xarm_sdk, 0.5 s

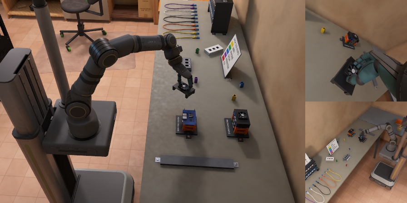R 504 174 145, 0 0 -100, 73 -68 1, 36, tips 13 15 105, 18 63 106, 4 64 105. Base. Camera 407 -812 1000, -3 71 -70, 100 5 1
arm.set_servo_cartesian([504.3, 173.8, 144.7, 179.7, 0.0, 47.0])
arm.set_gripper_position(377)
arm.move_thumb(12.9, 15.1, 104.7)
arm.move_index(17.6, 63.1, 105.5)
arm.move_middle(3.8, 63.6, 105.0)
base.move(0.0, 0.0, 0.0)

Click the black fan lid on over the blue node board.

arm.set_servo_cartesian([520.8, 106.8, 143.5, 179.6, 0.0, 20.8])
arm.set_gripper_position(222)
arm.move_thumb(14.9, 26.1, 102.7)
arm.move_index(17.3, 57.1, 104.7)
arm.move_middle(2.8, 59.6, 104.0)
base.move(-0.1, -0.1, 0.0)
